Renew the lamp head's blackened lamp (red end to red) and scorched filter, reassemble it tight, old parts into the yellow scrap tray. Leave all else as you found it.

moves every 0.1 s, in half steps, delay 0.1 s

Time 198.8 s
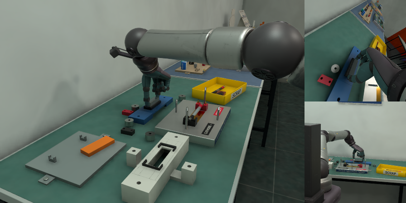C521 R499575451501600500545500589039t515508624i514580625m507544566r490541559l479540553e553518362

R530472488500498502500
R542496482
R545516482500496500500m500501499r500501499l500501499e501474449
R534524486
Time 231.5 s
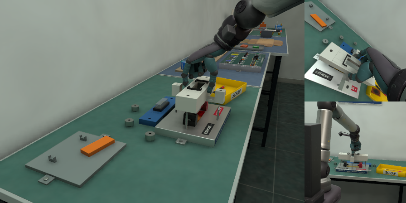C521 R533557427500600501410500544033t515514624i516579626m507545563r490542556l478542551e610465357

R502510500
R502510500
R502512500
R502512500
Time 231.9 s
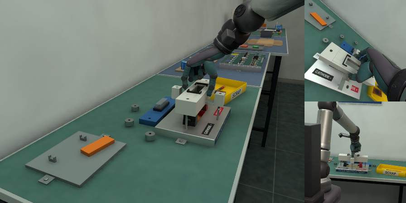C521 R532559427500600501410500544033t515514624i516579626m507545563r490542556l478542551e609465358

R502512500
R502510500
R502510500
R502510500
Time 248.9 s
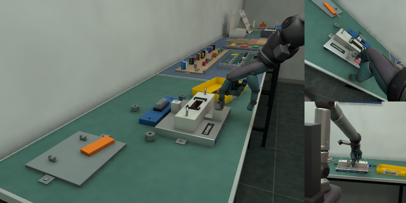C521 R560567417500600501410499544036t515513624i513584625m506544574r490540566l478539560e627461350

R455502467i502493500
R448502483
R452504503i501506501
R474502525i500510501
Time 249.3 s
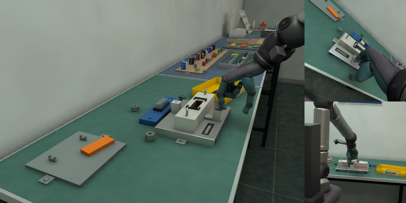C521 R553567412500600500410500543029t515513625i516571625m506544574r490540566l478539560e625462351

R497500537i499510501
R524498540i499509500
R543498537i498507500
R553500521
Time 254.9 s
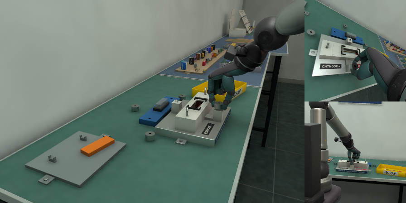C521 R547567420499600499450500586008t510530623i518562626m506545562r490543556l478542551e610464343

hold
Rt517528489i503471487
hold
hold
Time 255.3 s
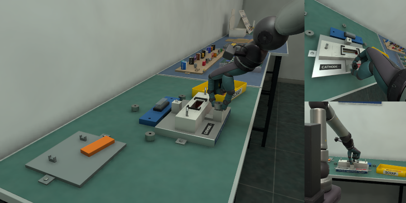C521 R547567420499600500441500581009t513529624i517562626m506545562r490543556l478542551e614463347

R502498498500486498500t509518495i502482494
R502496498500476498500t502503499i501497499
R502496500500478498500t500498500i501501500
R502496500t500496500i500503500
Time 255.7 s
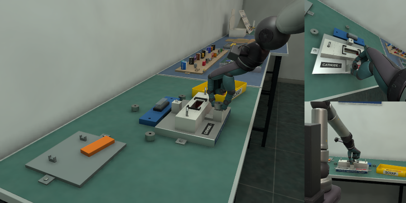C521 R547567420500600500434500575010t513529624i517563626m506545562r490543556l478542551e616463349

Rt500493500i500508499m500499502r500499501l500499501
Rt501487500i499514499m500499506r500499502l500500503
Rt502492500i499510499r500498506l500499504
Rt502496500i499505500m500500506r500499504l501498506
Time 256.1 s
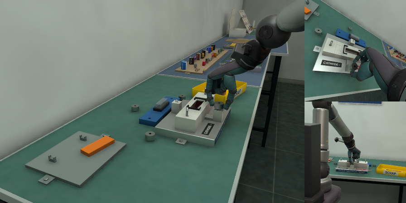C521 R547567420500600500432501573025t513519624i516574626m506544566r490542557l478542553e616463350

R502494500t501496500i499505500m500500506r501497504l501498503
R502476500i499504500m500500505r500498503l501499502
R496456503m500500504r500499503l500500502
R476450512500496502500
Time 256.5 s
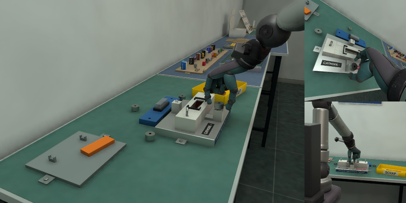C521 R547566420500600500432501573031t514515624i515579626m506544572r490539562l478540557e617463349

R452454525502490500500
R422472539500486500500r500501502l501500501
R401486548500482500500
R390500552500482500500l501499501
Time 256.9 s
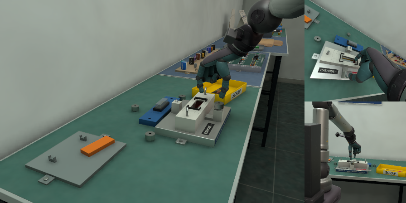C521 R537558424500600500427500569033t514514624i515580625m506544574r490540565l478540559e611464353

R388506555500482502500
R388510553500482502500
R390516554500482502500
R392520554500480502500
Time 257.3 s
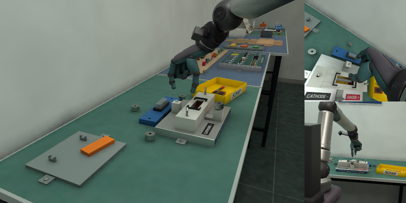C521 R517559434501600500420501560033t514513624i515580625m506544574r490540566l479539560e597472365

R392526554500482502500e419570568
R394532552500482502500
R397540549500482502500
R407552545500484502500
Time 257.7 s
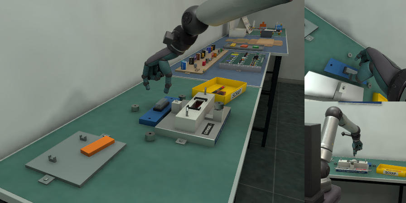C521 R498564444501600500414501551033t514513624i515580625m506544574r490540566l479539560e583485378

R424556538500488502500
R450552525500492502500
R474538513
R491522504
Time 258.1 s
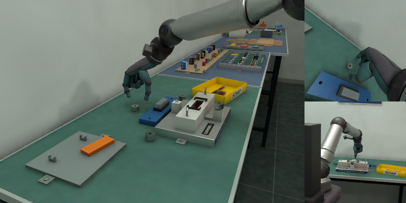C521 R485573450501600499410501544033t514513624i515580625m506544574r490540566l479539560e576496385

hold
R502502500
hold
hold
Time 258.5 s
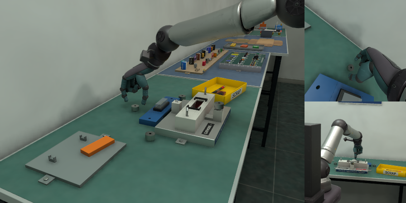C521 R484576450500600500410500544033t514513624i515580625m506544574r490540566l479539560e575499386

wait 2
R502512500t501505500i500495500
R504526499
R504534499i500495500
R504528499t500504500i500495500
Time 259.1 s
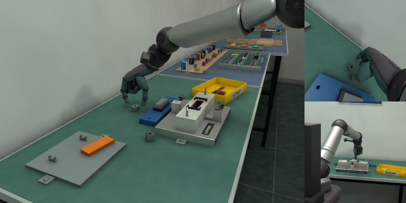C521 R484579450500600500410500544027t515517624i515576625m506544574r490540566l479539560e574500386

R502518500i500495500
Rt500503500i500495500
Rt500503500i500495500
Rt500504500i500495500
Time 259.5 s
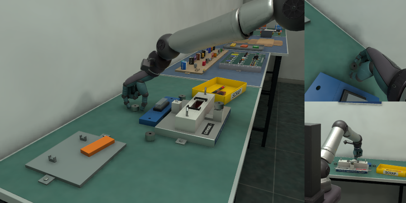C521 R484582450500600500410500544022t515521624i515571626m506544574r490540566l479539560e574501387

Ri500495500
Rt500504500i500494500
Rt500504500i500494500
Rt500504500i500494500
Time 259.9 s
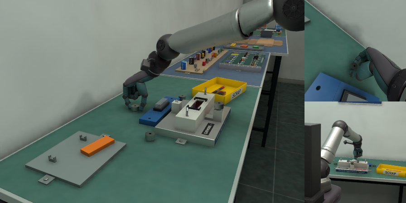C521 R484582450500600500410500544016t515524624i515566626m506544574r490540566l479539560e574501387

Rt500504500i501494500
Rt500502500i501495499
Rt500507498i501491497m500500498r500500498l500500498
R504496499t501514496i502486495m500500497r500500497
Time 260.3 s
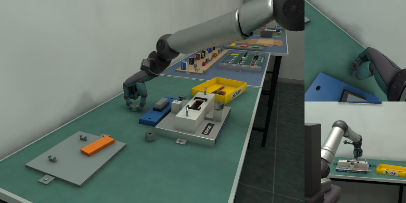C521 R484582450500600500410500544012t515526625i516562626m506544574r490540566l479539560e574501387

R506474497500498500500t501515496l501500497
R511450496502494500500t502516496i502486495m500500497r500500497l501501497
R532428486502480500500m500500497r500500497
R556420474500466500500m500500497l500500498
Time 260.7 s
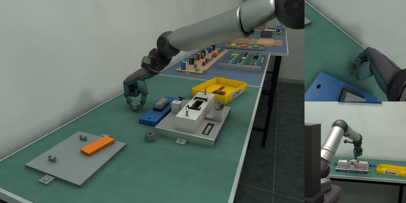C521 R485577450500600500409500542011t515527624i516561625m506544571r490540562l479540556e577497386

R579426463498454500500m500500497r500500497l500500498
R590438457498446500500
R595456454500440500500m500500497r500501497l500501498
R597468454500438500500
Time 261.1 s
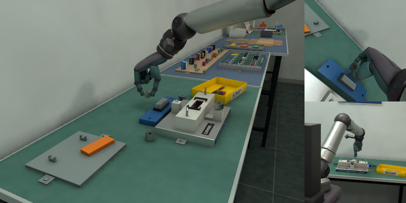C521 R496566444500600500402500520011t515526624i515561625m506544568r490540559l479540554e588488388

R595482454500440500500m500500497r500501498l500501498
R588492458498446500500
R567506468498458500500t502516496m500500497r500501499l500501498
R543514478498472500500
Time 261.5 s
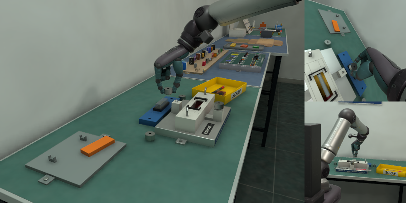C521 R514562436500600501402500481011t515526624i515561625m506544565r490541557l478541552e604480390

R523514490
Rm500501499r499501499
hold
hold
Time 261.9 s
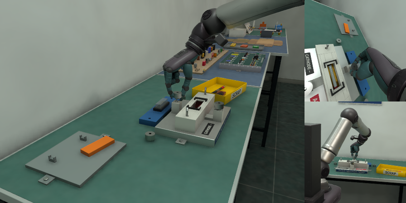C521 R518564434500600500404500472011t515527624i515561625m506545563r490542557l478542551e606481391

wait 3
R500500498
R498504498
R498506498
R500506500
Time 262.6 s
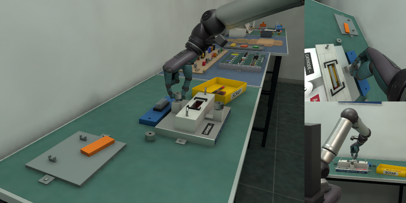C521 R517565434500600500404500472011t515527624i515561625m506545562r490542556l478542551e605481392

R502504500
R502504500
hold
hold
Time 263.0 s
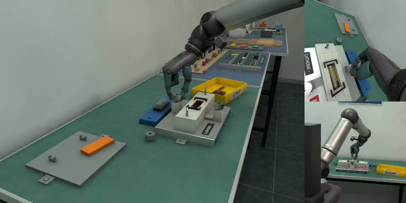C521 R517566434500600500404500472011t515527624i515561625m506545562r490542556l478542551e605481392

hold
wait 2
R502500500500540500500e495478462
R502500500500580498500
R504500499500610500500
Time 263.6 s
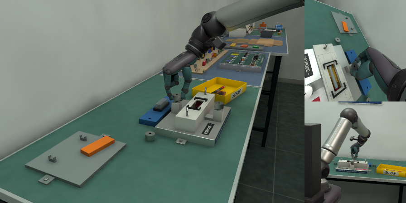C521 R517566434500600500400500492011t514527624i515561625m506545562r490542556l478542551e605478387

R504502501500612500500
R504500501502582502500
Rt504515496r500501500
hold
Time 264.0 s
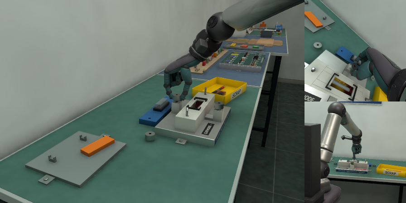C521 R517566434500600500409500541011t514528624i515561625m506545562r490542556l478542551e601473374

hold
hold
R504498497t503512497i502488497
R508496497t501505499i501495499
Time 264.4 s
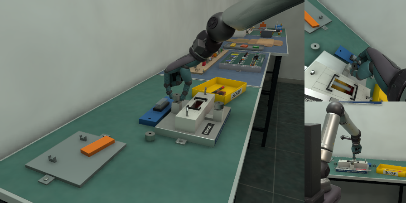C521 R517566434500600500410500543011t515528624i515562625m506545562r490543556l478542551e601472372

Rt500499500i500501500
Rt500496500i500502499
R504498497t500494500i500503499
Rt500485500i500515499m500500502r500500503l500499501
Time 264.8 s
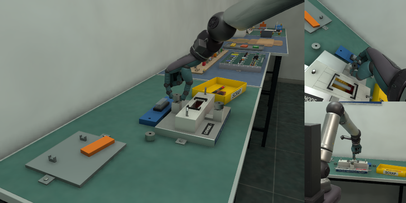C521 R518566434500600500410500543016t515525624i515567626m506545562r490543556l478542551e601472372

Rt500488500i500518499m500498507r500500504l501498505
Ri500514499m500499507r500499504l500499504
Ri500504500m500500506r500498506l500499503
Ri500498500m500500506r500497504l501498503
